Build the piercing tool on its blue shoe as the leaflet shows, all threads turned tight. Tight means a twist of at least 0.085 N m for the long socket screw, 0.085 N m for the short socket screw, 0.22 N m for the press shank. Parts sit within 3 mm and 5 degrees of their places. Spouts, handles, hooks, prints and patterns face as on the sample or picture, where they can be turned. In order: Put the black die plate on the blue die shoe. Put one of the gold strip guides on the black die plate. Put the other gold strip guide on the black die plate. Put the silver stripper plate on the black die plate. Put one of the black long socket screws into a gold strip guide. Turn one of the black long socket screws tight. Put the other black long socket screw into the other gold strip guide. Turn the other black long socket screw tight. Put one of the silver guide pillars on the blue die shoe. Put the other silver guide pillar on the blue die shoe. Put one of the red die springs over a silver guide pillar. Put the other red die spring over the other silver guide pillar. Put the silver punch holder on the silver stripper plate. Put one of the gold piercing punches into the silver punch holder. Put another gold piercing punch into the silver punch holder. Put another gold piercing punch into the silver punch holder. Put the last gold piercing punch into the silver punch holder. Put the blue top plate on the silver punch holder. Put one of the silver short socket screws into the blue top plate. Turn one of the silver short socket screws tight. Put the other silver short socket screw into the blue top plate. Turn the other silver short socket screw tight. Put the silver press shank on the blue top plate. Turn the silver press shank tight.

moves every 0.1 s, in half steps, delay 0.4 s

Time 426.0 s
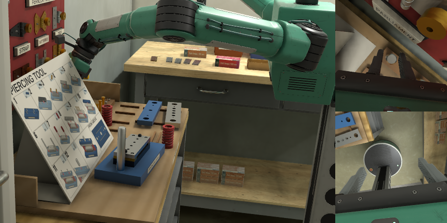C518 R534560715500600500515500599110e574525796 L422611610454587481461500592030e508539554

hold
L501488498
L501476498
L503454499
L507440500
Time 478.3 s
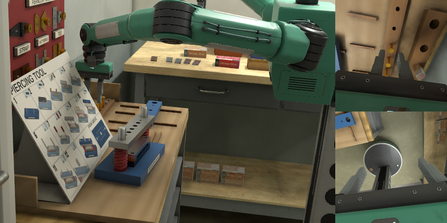C518 R534560715500600500515500599110e574525796 L447620626500600500401500513026e507541557

L503522499
L501524498500498500500
L501520498
L503510499
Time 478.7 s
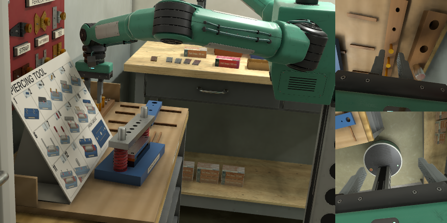C518 R534560715500600500515500599110e574525796 L447621625500600500401500513026e506542557

L503502499
hold
L501498498500500500474
hold
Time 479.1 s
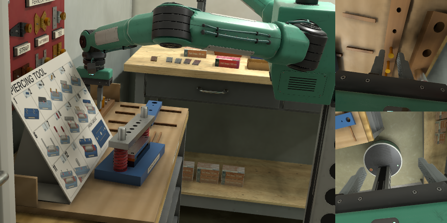C518 R534560715500600500515500599110e574525796 L447625625500600500401500512026e506544558

hold
hold
hold
hold
L503492499
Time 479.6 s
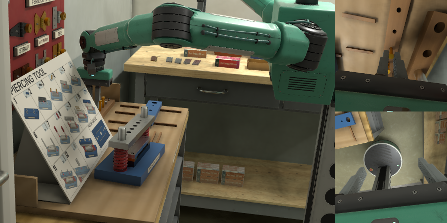C518 R534560715500600500515500599110e574525796 L447625625500600500401500512010e506544558

L503484499
L503474499
L505466496
L516462477500502500500
L530462455
L542460434500502500500e534472436
